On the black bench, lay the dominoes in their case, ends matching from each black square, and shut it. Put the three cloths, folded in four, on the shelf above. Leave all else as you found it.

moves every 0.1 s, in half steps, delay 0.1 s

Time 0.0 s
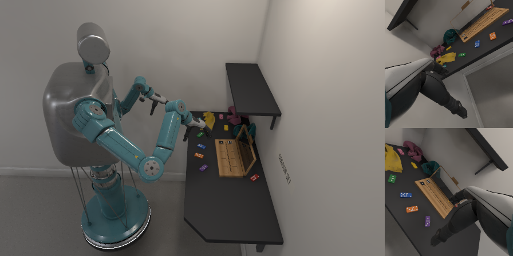C537 R512684472500600500597500525096t515488623i521606624m504606625e467667403 L459701549500600500403500476096t515512623i521394624m504394625e389707554

hold
R502506504500496500500t500506501i500494501m500494500
R502518510500488500500t500511501i500489501m500488500
R504532518500480500500t500511501i500488501m500488500
R505542526500472500500t500512500i500488500m500488500
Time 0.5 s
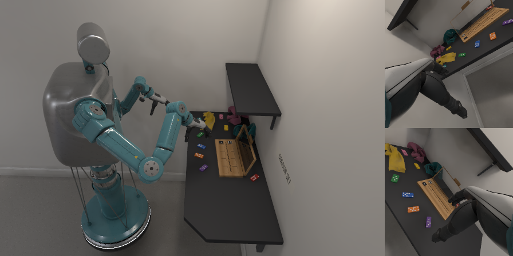C537 R512687473500600500595500530087t515496624i521597626m504598625e466668403 L459701549500600500403500476096t515512623i521394624m504394625e389707554

R507548530500468500500t500512500i500489500m500488500
R508550532500466500500t500512500i500489500m500488500
R508552532500466500500t500513500i500489500m500488500
R508550532502466499500t500504500i500498500m500499500
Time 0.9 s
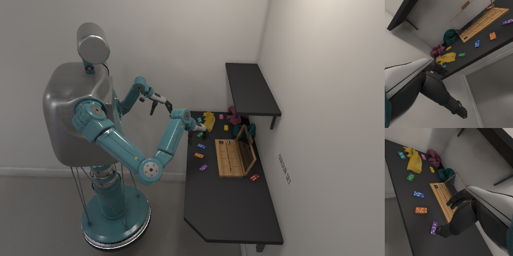C537 R513697480500600499585501552059t515510624i521583626m504584625e465671403 L459701549500600500403500476096t515512623i521394624m504394625e389707554

R507550530502468499500t501518498i500489499m500495499
R507550530500468500500t500501500i500496500m500496500
R507552530500466500500t500502500
R508550532502466499500t500504500i500496500m500498500
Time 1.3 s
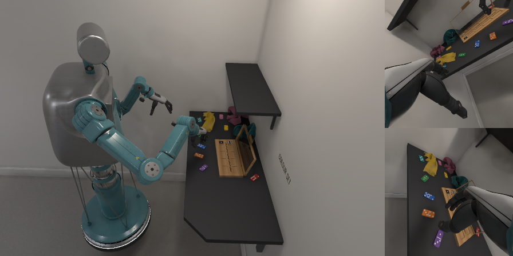C537 R515708487500600499570501571041t515520624i521575625m504577625e464673406 L459701549500600500403500476096t515512623i521394624m504394625e389707554

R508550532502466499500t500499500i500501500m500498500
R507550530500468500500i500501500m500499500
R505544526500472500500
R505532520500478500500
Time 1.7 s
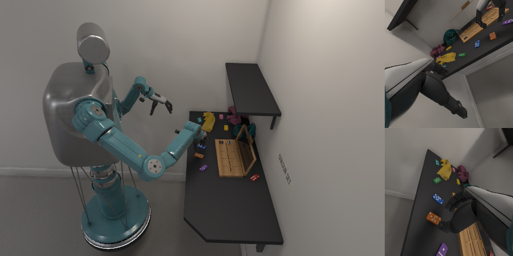C537 R516719493500600500550500586041t515519624i521575625m504575625e465675412 L459701549500600500403500475096t515512623i521394624m504394625e389707554

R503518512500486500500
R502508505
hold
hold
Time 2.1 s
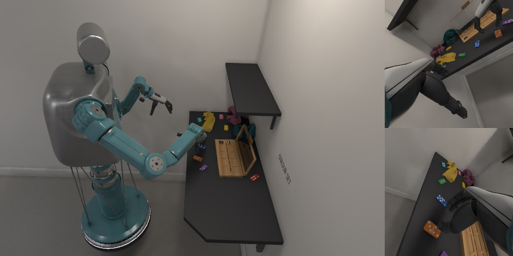C537 R517723495500600500543500590042t515518624i521575626m504576625e466676415 L459701549500600500403500476096t515512623i521394624m504394625e389707554

R499500498i500499500
R497502493t500502500i500498500m500499500
R494506483500502500500t500507499i500495499m500498499
R492510473500506500500t500502500i500498500m500499500
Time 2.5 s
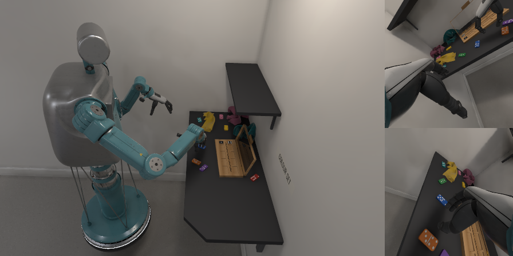C537 R517723494500600500543500590040t515519624i521574625m504575625e466676415 L459701550500600500403500476096t515512623i521394624m504394625e389707554

R490514467499506498500t500499500i500501500
R489514466499506498500
R489514466502508499500
R492522473
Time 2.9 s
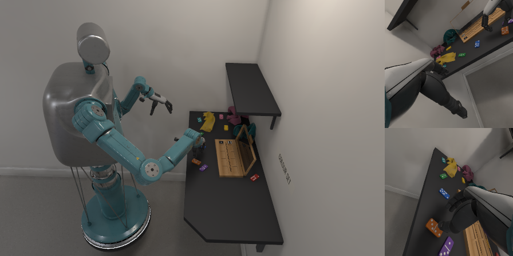C537 R515726487501600500547500588039t515520624i521574625m504574625e462677409 L459701549500600500403500476096t515512623i521394624m504394625e389707554

R495528480500504500500
R498524490
R498520496
R500512500
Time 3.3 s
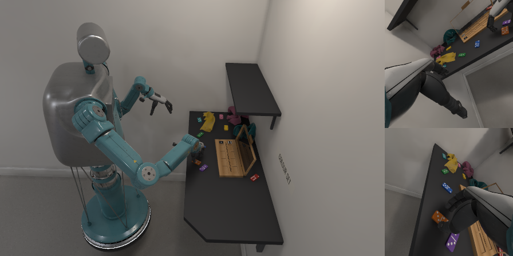C537 R514731484501600500550500587040t515520624i521574625m504574625e459679405 L459701549500600500403500476096t515512623i521394624m504394625e389707554

hold
hold
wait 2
R499500498500504500500
R499500494501506502500
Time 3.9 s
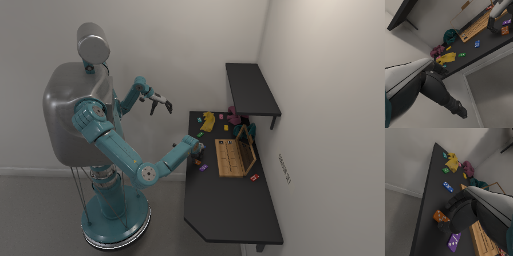C537 R514732484501600500550500587040t515520624i521574625m504574625e459679405 L459701549500600500403500476096t515512623i521394624m504394625e389707554

R499502492501506502500
R498504495
R499504498500502500500
R500504500
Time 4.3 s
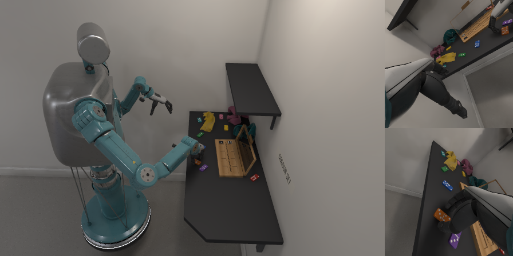C537 R513732483500600500553500585040t515520624i521574625m504574625e458679404 L459701549500600500403500476096t515512623i521394624m504394625e389707554

R500506500
R500508500
R500506500
R500506500
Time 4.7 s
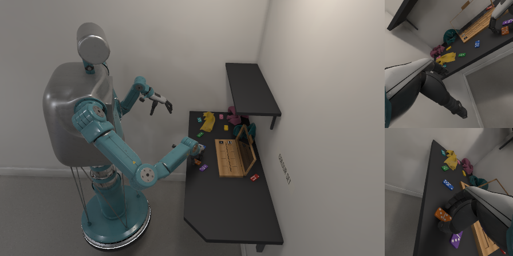C537 R513734483500600500553500585040t515520624i521574625m504574625e458680405 L459701549500600500403500476096t515512623i521394624m504394625e389707554

R500506500
R500506500
R500506500
R500506500
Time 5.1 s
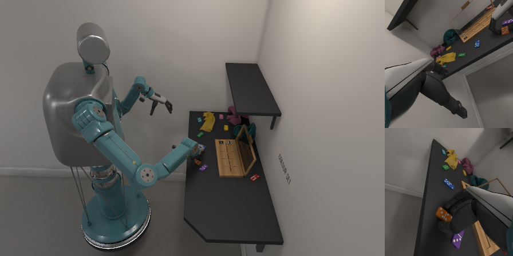C537 R513735483500600500553500585040t515519624i521574625m504574625e458680405 L459701549500600500403500476096t515512623i521394624m504394625e389707554

R500500500
Ri500501500
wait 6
Rt500502500i500498500m500497500
Rt500508500i500492500m500492500
Rt500511500i500488500m500488500
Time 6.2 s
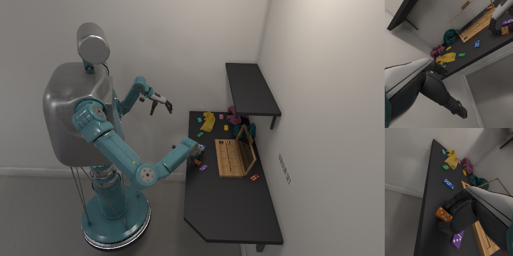C537 R513735483500600500553500585040t515520624i521574625m504574625e458680405 L459701549500600500403500476096t515512623i521394624m504394625e389707554

Rt500510500m500495500
Rt500503500i500495500m500495500
Rt500499500i500499500m500499500
R500500500t500503499i500497499m500497499
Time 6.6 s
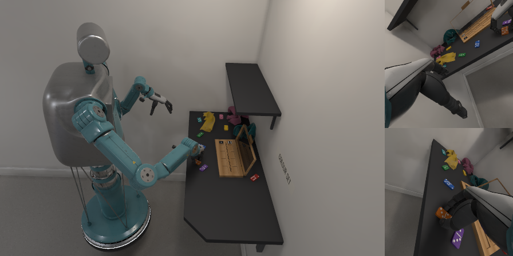C537 R513735483500600500553500585022t515528624i521565626m504565626e458680405 L459701549500600500403500476096t515512623i521394624m504394625e389707554

Rt501508498i500495498
Rt501510497i500494498m500497498
Rt501511498i500494499m500496499
Rt501510498
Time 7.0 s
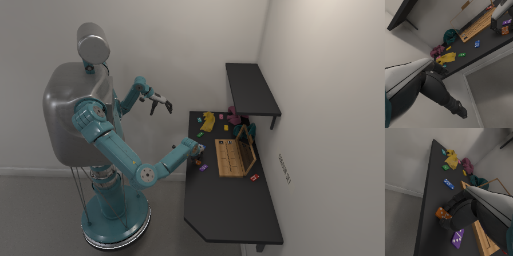C537 R513735483500600500553500585021t515528624i521564625m504564625e458680405 L459701549500600500403500476096t515512623i521394624m504394625e389707554

Ri499494498
hold
hold
R500490500
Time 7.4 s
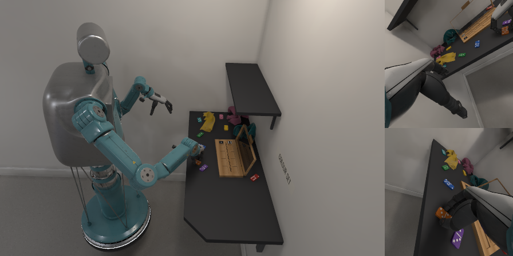C537 R513735483500600500553500585020t515528624i521563625m504564625e458680405 L459701549500600500403500476096t515512623i521394624m504394625e389707554

R500478500500502500500
R505468498500504500500
R513464494500508500500t500506498i500495499m500497499
R522472490500518500500
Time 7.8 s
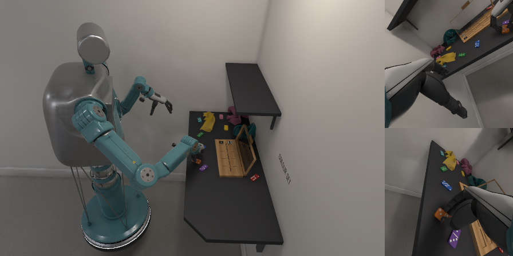C537 R514730482500600500554500584014t516532623i521561624m504562625e458679404 L459701549500600500403500476096t515512623i521394624m504394625e389707554

R530484489500528500500t501507498
R535490486500534500500
R537494485500534500500
R539494485500534500500
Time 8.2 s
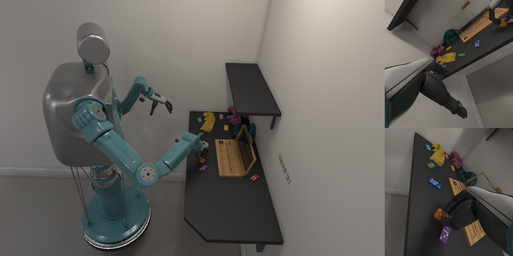C537 R520726480500600500569500573013t515532623i521559624m504561625e459679405 L459701549500600500403500476096t515512623i521394624m504394625e389707554

R539496485500534500500
R539494485500534500500
R539494485500534500500
R541496484499532498500
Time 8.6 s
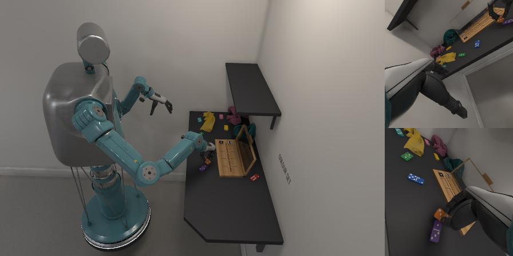C537 R528725477500600500585500553013t515532623i521559624m504561625e460679408 L459701549500600500403500476096t515512623i521394624m504394625e389707554

R544500480497532499500
R548500481500532500500
R550502480500530500500
R550502480500530500500
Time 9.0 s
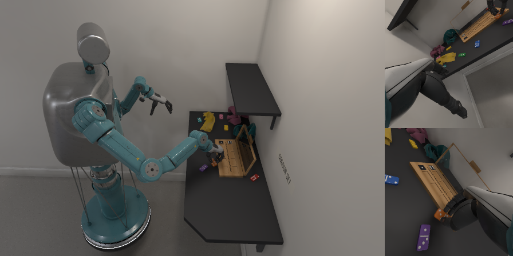C537 R538725473500600500595500531013t515532623i521559624m504561625e463679414 L459701549500600500403500475096t515512623i521394624m504394625e389707554

R550502480499530498500
R546506481499528498500
R542512486499526498500
R526518490500516500500
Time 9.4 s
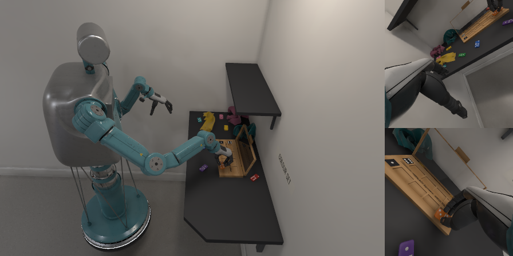C537 R548725468500600500600500509013t515532623i521559624m504561625e466677421 L459701549500600500403500475096t515512623i521394624m504394625e389707554

R511520495
R503514497
hold
R500500500499500498500t502508498m500498500
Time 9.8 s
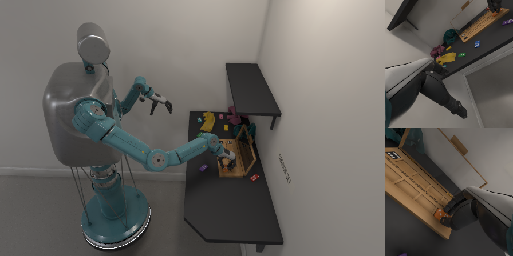C537 R552729467500600500600500502013t515532623i521559624m504561625e467677425 L459701549500600500403500476096t515512623i521394624m504394625e389707554

hold
hold
hold
R502500499
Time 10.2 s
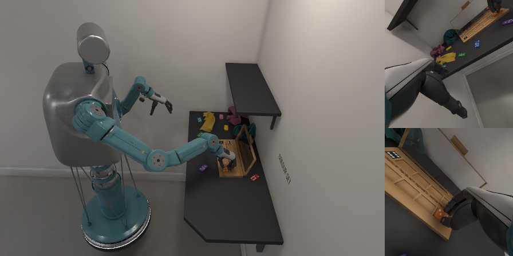C537 R552729467500600500600500502013t516532624i521559624m504561625e467677424 L459701549500600500403500476096t515512623i521394624m504394625e389707554

R504500500
R503500501
R500502500
R500504500
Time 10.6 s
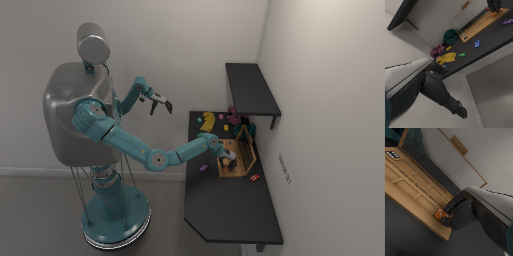C537 R552729467500600500600500502013t516532624i521560624m504561625e467677425 L459701549500600500403500476096t515512623i521394624m504394625e389707554

R500506500
R501506502
R500506500
R500504500
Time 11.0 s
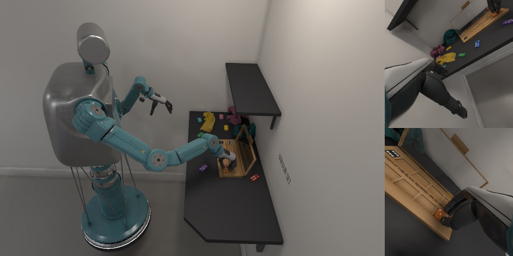C537 R553730467500600500600500502013t516532624i521560624m504561625e467677425 L459701549500600500403500476096t515512623i521394624m504394625e389707554

R500504500
R500506500
R500506500
hold
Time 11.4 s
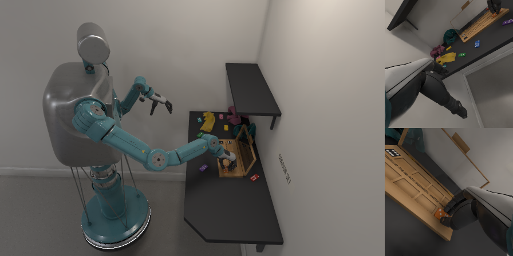C537 R553731467500600500600500502013t516532624i521560624m504561625e467677426 L459701549500600500403500476096t515512623i521394624m504394625e389707554

R500500500t502508498i500495499m500497499
hold
hold
hold
hold
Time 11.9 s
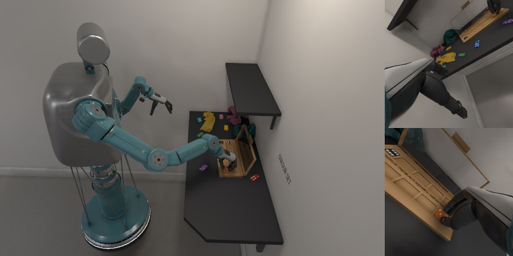C537 R553731467500600500600500502013t516532624i521560625m504560625e467677426 L459701549500600500403500476096t515512623i521394624m504394625e389707554

hold
R497500499t501507498
Rt501505499i500497500m500498500
Rt500502500i500499500m500499500
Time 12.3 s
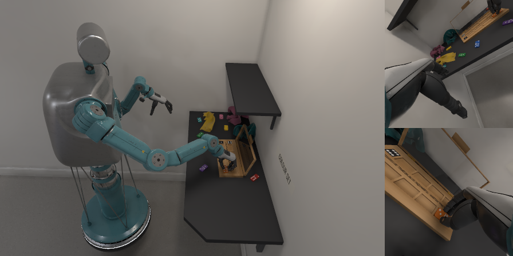C537 R552731467500600500600500502013t517532624i521560625m504560625e467677425 L459701549500600500403500476096t515512623i521394624m504394625e389707554

Rt500499500i500500499m500501500
Rt500499500i500501500m500502500
Rt500498500i500502500m500503500
Rt500497500i500503500m500503500
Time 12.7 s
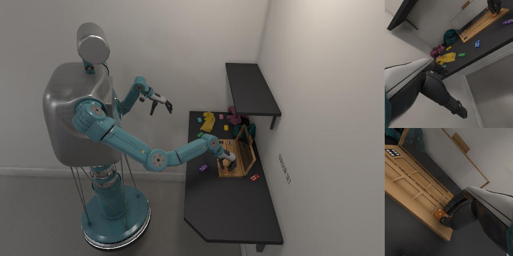C537 R552731467500600500600500502015t517531624i521561625m504562625e467677425 L459701549500600500403500476096t515512623i521394624m504394625e389707554

Rt499493500i500507500m500507500
Rt499491500i500508500m500508500
Rm500506500
Rt499497500
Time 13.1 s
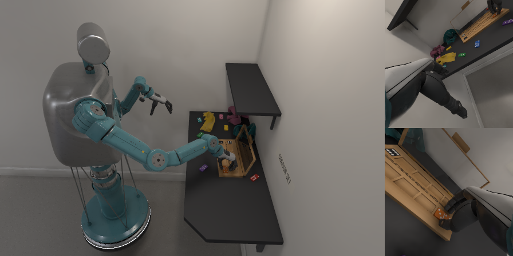C537 R552731467500600500600500502030t516524624i521568625m504569625e467677425 L459701549500600500403500476096t515512623i521394624m504394625e389707554

Ri500502500
R500490500
R500476500
R500462500t500501500
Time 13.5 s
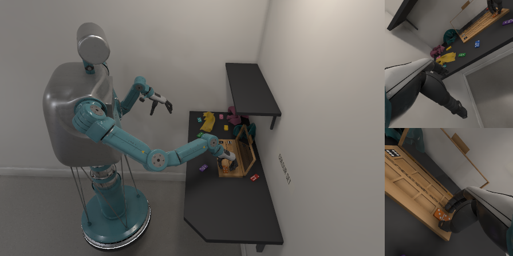C537 R552730467500600500600500502034t515522624i521571625m504571625e467677425 L459701549500600500403500476096t515512623i521394624m504394625e389707554

R500454500
R500460500
R500470500
R500484500
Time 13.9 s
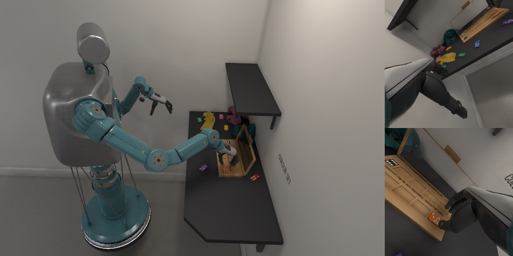C537 R552721467500600500600500502033t515523624i521571625m504571625e468675423 L459701549500600500403500476096t515512623i521394624m504394625e389707554

hold
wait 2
R499500503
R497500503 B501500499
R495500502 B503500498
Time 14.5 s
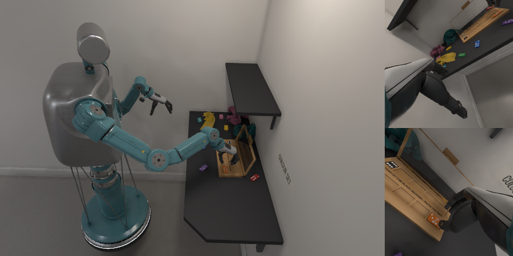C537 R552720467500600500600500502033t515523624i521571625m504571625e469675423 L459701549500600500403500476096t515512623i521394624m504394625e389707554

R495502502 B504500498
R495500502500498500500 B504500498
R491500504 B505500497
R489500505500498500500 B506501496
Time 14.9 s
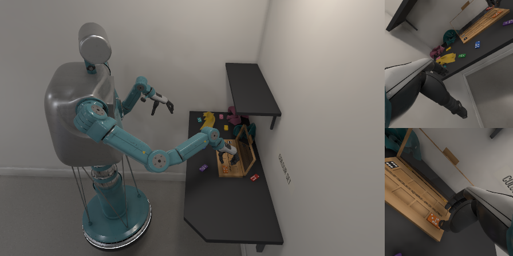C537 R552720467500600500600500502033t515523624i521571625m504571625e469675422 L461701549500600500403500476096t515512623i521394624m504394625e391707554

R488502508 B507501496
R486500508501498502500 B508500496
R484500507 B509500495
R483500506500498500500 B510500494
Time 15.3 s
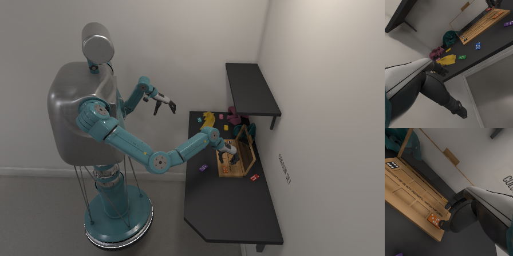C537 R552720467500600500600500502033t515523624i521571625m504571625e470677421 L465701549500600500403500477096t515512623i521394624m504394625e395707555

R482500508 B510500494
R481500511500496500500 B511501494
R479500512 B512501493
R479500512500496500500 B512500492
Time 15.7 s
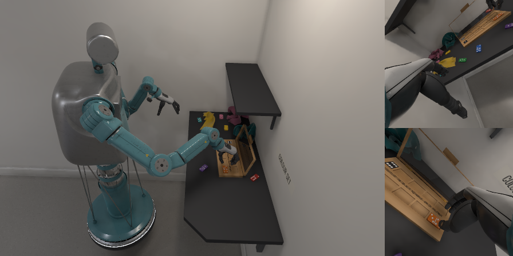C537 R552720467500600500600500502033t515523624i521571625m504571625e472678419 L471701549500600500402500479096t515512623i521394624m504394625e400707556

R476502511 B513500492
R474502510500496500500 B514501492
R475500513 B514501492
R476500515498496501500 B514500491
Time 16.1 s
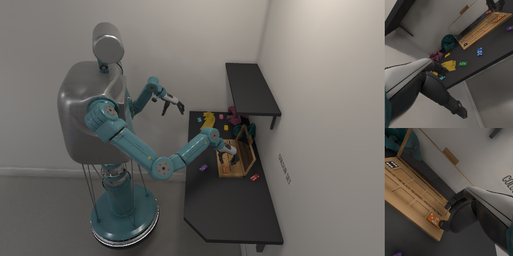C537 R552720467501600500600499503033t515523624i521571625m504571625e473680417 L478701548500600500402500482096t515512623i521394624m504394625e407707557

R473500512 B515500491
R472500510501496502500 B516501491
R472500515501496502500 B516501491
R472500515500496500500 B516501490
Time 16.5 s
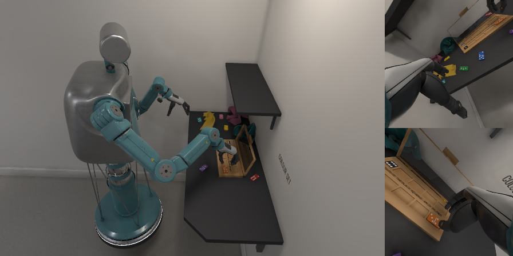C537 R552720467500600500600500502033t515523624i521571625m504571625e476682415 L486701547500600500401500485096t515512623i521394624m504394625e416707558

R472500515500496500500e491504491 B516500490
R470500516500496500500 B517500490
R470502516500496500500 B517501490
R469502514501496502500 B517501490
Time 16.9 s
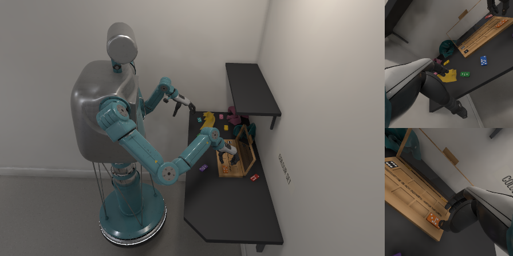C537 R552720467500600500600500502033t515523624i521571625m504571625e479683413 L495701546500600500401500488096t515512623i521394624m504394625e425707559

R469500514500496500500 B517501490
R471500513500496500500 B517500490
R472500515500496500500 B517500490
R470500516501496502500 B516501491
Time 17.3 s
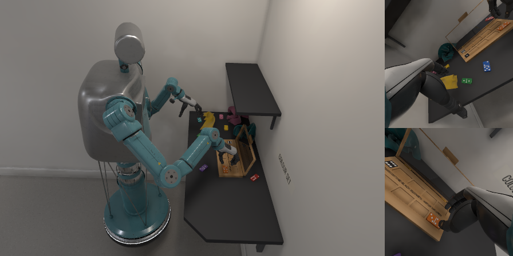C537 R553720466500600500600500502033t515523624i521571625m504571625e481685411 L504701544500600500400500491096t515512623i521394624m504394625e434707559

R470500516501496502500 B516501491
R472500515500496500500 B516500490
R473500512500496500500 B516500490
R473500512500496500500 B516501491
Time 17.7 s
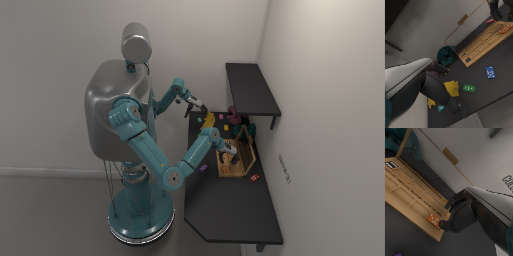C537 R552720467500600500600500502033t515523624i521571625m504571625e483687409 L513701542500600500400500494096t515512623i521394624m504394625e444707560

R472500515500496500500 B515501491
R473500514500496500500 B514501491
R474500511 B514500492
R476500511498496501500 B514500492
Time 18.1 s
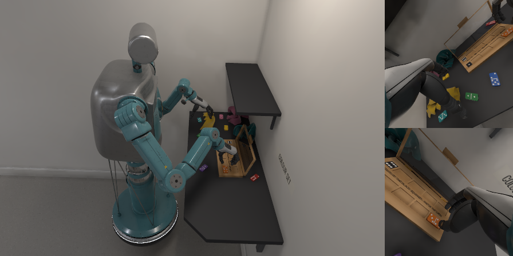C537 R552720467500600500600500502033t515523624i521571625m504571625e485688408 L520701540500600500400500497096t515512623i521394624m504394625e452707560

R477500512 B513500492
R479500512500496500500 B512501493
R478500510 B512501494
R480500509500498500500e496500495 B511501494
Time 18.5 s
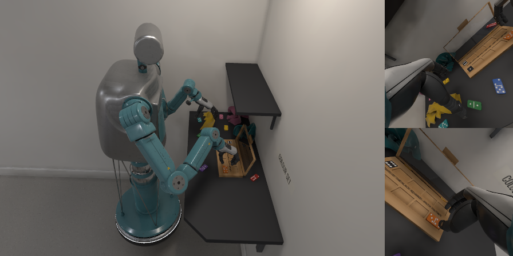C537 R553720467500600500600500502033t515523624i521571625m504571625e487689407 L527701538500600500400500499096t515512623i521394624m504394625e459707559

R483502510501498502500 B510500494
R484500507500498500500 B510500494
R484500507500498500500 B509500494
R487500506500498500500 B508500495
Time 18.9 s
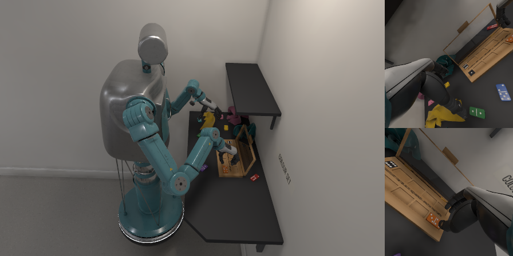C537 R553720466500600500600500502033t515523624i521571625m504571625e489690406 L532701537500600500400500501096t515512623i521394624m504394625e465707559

R488500508 B507500496
R489500505500498500500 B506501497
R489500505 B505501497
R491500504 B504500497
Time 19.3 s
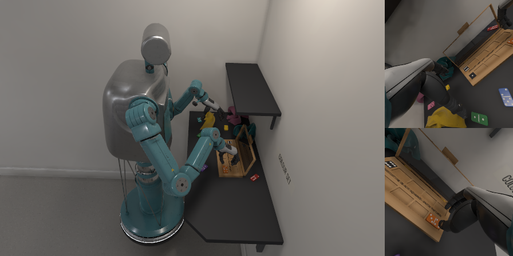C537 R553720466500600500600500502033t515523624i521571625m504571625e490690405 L536701536500600500400500502096t515512623i521394624m504394625e469707559

R495500502 B503500498
R496500502
B501500500
hold
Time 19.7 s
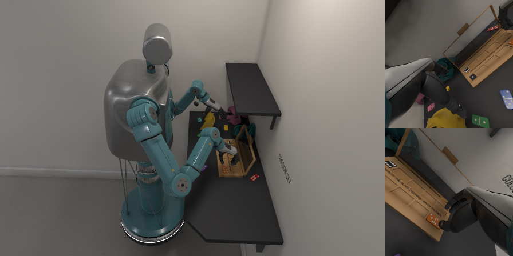C537 R553720467500600500600500502033t515523624i521571625m504571625e491691405 L537701536500600500400500502096t515512623i521394624m504394625e471707559

hold
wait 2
Rt501500501i500502501
Rt519507500i501516501m500508502
Rt543529490i502537495m500528504
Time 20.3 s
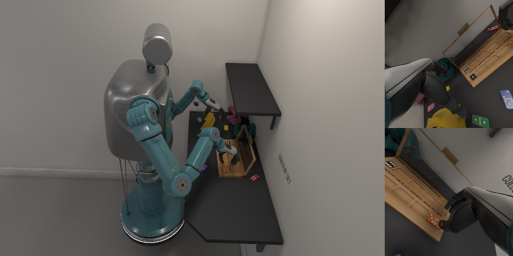C537 R553720467500600500600500502033t515523624i521571625m504571625e491691405 L537701535500600500400500502096t515512623i521394624m504394625e471707559

Rt550549474i504558481m500559494
Rt532562459i504553474m500570477
Rt498559456i503535477m501547479
Rt486538471m501521486
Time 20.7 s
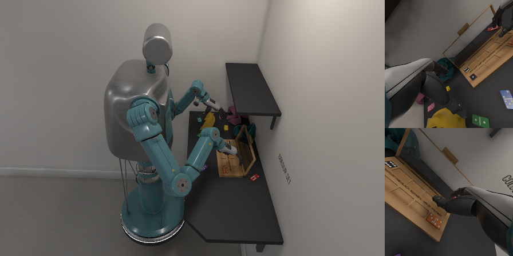C537 R553720467500600500600500502046t570566603i525627611m504627622e491691405 L537701535500600500400500502096t515512623i521394624m504394625e471707559

Rt491516486i500502498m500508492
Rt498498502i496487512m499493505
Rt497482511i491456527m499446518
Rt487468514i491426526m501405497
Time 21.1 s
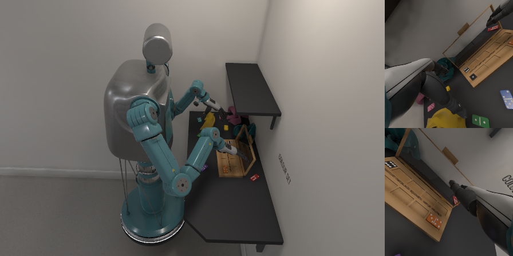C537 R553720467500600500600500502026t559602575i525638603m504648607e491691405 L537701535500600500400500502096t515512623i521394624m504394625e471707559

Rt475458507i496423512m502410464
Rt469458498i500447500m502449454
Rt477471494i500479497
Rt487485495m501497491
